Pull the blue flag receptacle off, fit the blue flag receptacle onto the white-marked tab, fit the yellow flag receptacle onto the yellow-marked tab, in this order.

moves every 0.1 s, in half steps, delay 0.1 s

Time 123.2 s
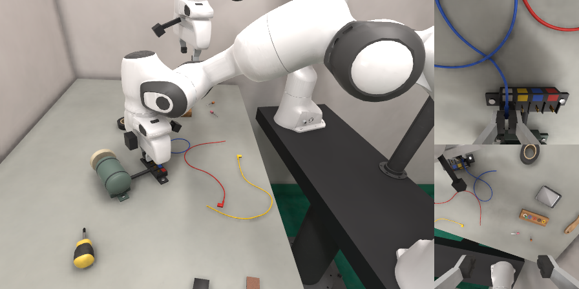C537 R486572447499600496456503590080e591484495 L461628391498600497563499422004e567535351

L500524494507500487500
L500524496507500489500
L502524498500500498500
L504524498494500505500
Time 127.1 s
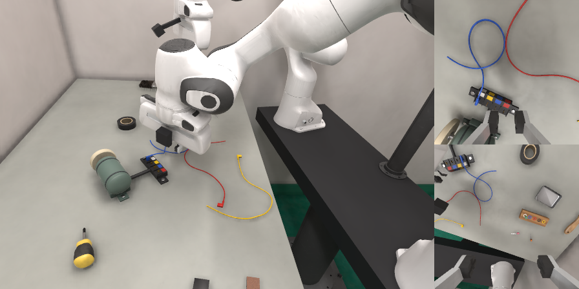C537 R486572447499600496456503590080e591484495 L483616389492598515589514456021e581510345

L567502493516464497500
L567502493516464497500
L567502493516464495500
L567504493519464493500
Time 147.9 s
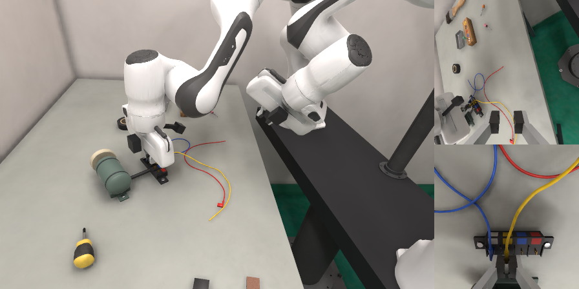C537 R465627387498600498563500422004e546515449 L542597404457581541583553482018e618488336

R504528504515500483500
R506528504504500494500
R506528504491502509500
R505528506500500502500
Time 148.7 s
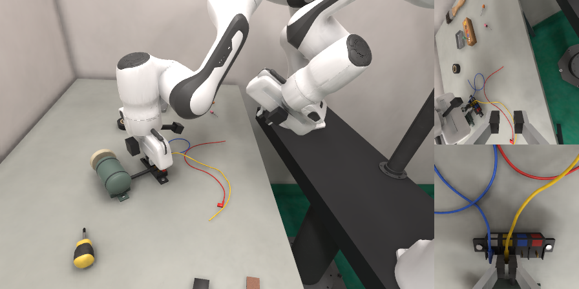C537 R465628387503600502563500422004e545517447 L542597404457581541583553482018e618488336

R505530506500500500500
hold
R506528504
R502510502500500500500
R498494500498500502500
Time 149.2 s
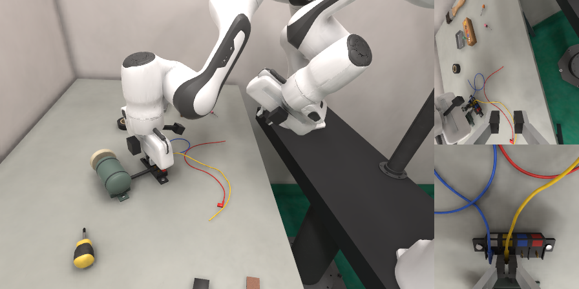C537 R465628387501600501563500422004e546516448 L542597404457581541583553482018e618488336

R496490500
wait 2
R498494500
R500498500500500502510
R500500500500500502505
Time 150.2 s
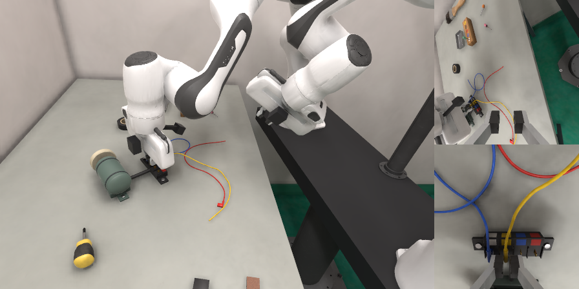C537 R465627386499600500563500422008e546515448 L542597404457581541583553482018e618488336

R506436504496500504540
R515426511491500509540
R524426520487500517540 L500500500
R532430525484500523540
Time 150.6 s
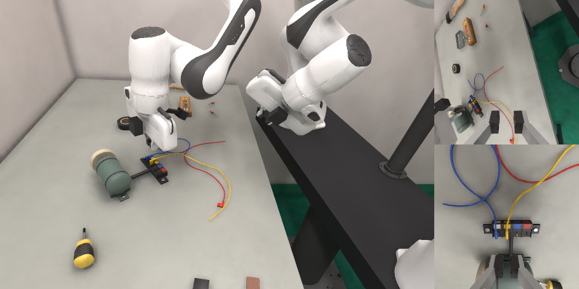C537 R467613388494600494563500422008e551507453 L542597404457581541583553482018e618488336

R534440525482500523540
R528458522485500517522
R517472515491500511500
R508488505496500506500
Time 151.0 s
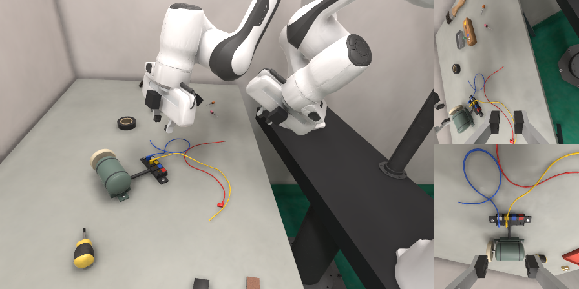C537 R473601394479596482563500422048e563496463 L542597404457581541583553482018e618488336

hold
hold
hold
R500500500
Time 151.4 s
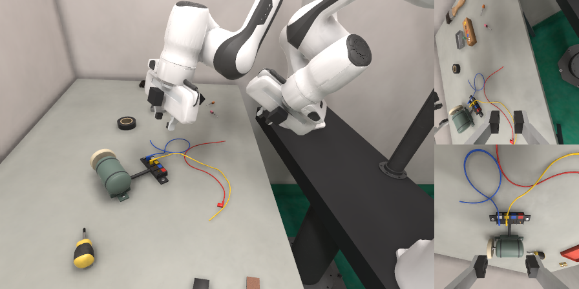C537 R474600394477595481563500422049e564494465 L542597404457581541583553482018e618488336

hold
hold
hold
hold
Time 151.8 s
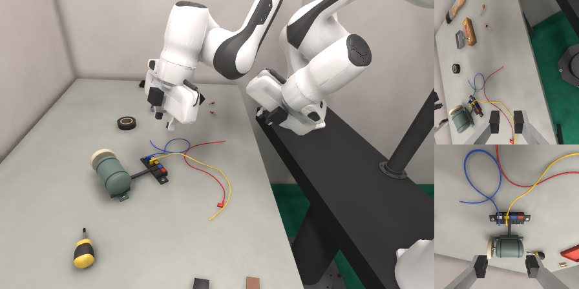C537 R474600394477596481563500422049e564494465 L542597404457581541583553482018e618488336

hold
hold
hold
hold
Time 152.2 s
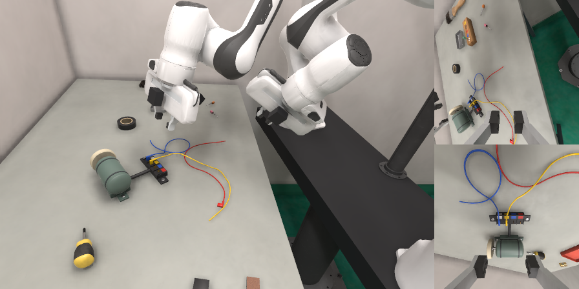C537 R474600394477596481563500422049e564494465 L542597404457581541583553482018e618488336

done
